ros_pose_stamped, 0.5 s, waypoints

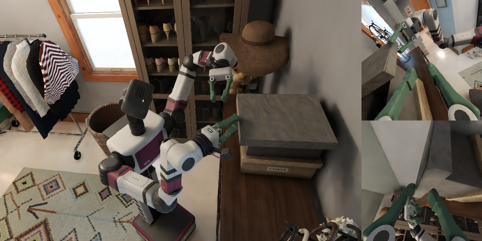R 504 89 1655, 24 97 -1, 0 -1 -100, 31. L 375 199 1629, 43 -82 -37, -90 -36 -26, 25. Camera 724 -377 2193, -49 50 -71, 77 63 -9
right_pose: {position: {x: 0.5042, y: 0.0894, z: 1.6552}, orientation: {x: -0.705, y: 0.086, z: -0.087, w: 0.699}}
right_gripper: {position: 0.0307}
left_pose: {position: {x: 0.3752, y: 0.1987, z: 1.6294}, orientation: {x: 0.641, y: -0.522, z: 0.518, w: 0.220}}
left_gripper: {position: 0.0250}

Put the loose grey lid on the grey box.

right_pose: {position: {x: 0.4876, y: 0.1718, z: 1.6453}, orientation: {x: -0.704, y: 0.084, z: -0.087, w: 0.700}}
right_gripper: {position: 0.0216}
left_pose: {position: {x: 0.3751, y: 0.1991, z: 1.6294}, orientation: {x: 0.641, y: -0.522, z: 0.518, w: 0.220}}
